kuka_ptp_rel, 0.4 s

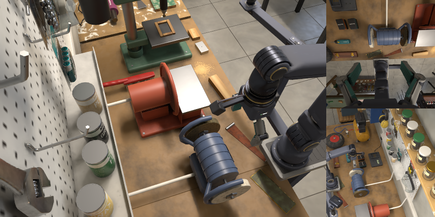R joints -2 -10 -3 85 0 105 0, 361 -4 1329, 0 0 -100, 0 -100 0, 96. Camera 638 271 1929, -13 -54 -83, -95 30 -4

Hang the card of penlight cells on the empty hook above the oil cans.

PTP_REL {A1 0.25, A2 -0.45, A3 -0.51, A4 -0.40, A5 0.05, A6 -1.70, A7 -0.77}
